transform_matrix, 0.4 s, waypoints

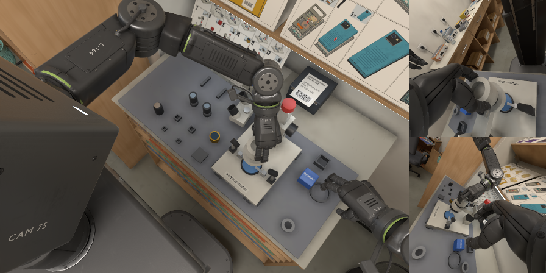R 407 -233 269, 9 24 -97, 36 90 26, 45, tips 12 11 104, 20 68 105, 5 68 105, -8 34 55, -18 33 50. L 429 -21 183, 0 4 -100, 66 75 3, 50, tips 13 -8 105, 20 -71 105, 5 -71 105, -8 -36 47, -18 -35 43. Base. Camera 144 -141 883, 28 32 -91, 68 -73 -5
right matrix: -0.928 0.359 0.094 0.407 0.371 0.897 0.241 -0.233 0.003 0.259 -0.966 0.269; gripper: 0.045; thumb: 0.012 0.011 0.104; index: 0.020 0.068 0.105; middle: 0.005 0.068 0.105; ring: -0.008 0.034 0.055; little: -0.018 0.033 0.050
left matrix: -0.750 0.662 0.002 0.429 0.661 0.749 0.036 -0.021 0.022 0.028 -0.999 0.183; gripper: 0.050; thumb: 0.013 -0.008 0.105; index: 0.020 -0.071 0.105; middle: 0.005 -0.071 0.105; ring: -0.008 -0.036 0.047; little: -0.018 -0.035 0.043
base: 0.000 0.000 0.000

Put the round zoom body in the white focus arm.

right matrix: -0.928 0.359 0.094 0.407 0.372 0.897 0.240 -0.233 0.002 0.258 -0.966 0.269; thumb: 0.012 0.010 0.104; ring: -0.008 0.034 0.054; little: -0.017 0.033 0.049
left matrix: -0.751 0.661 0.003 0.429 0.660 0.750 0.035 -0.022 0.021 0.028 -0.999 0.176; gripper: 0.036; thumb: 0.016 -0.046 0.094; index: 0.018 -0.051 0.102; middle: 0.005 -0.052 0.101; ring: -0.009 -0.036 0.047
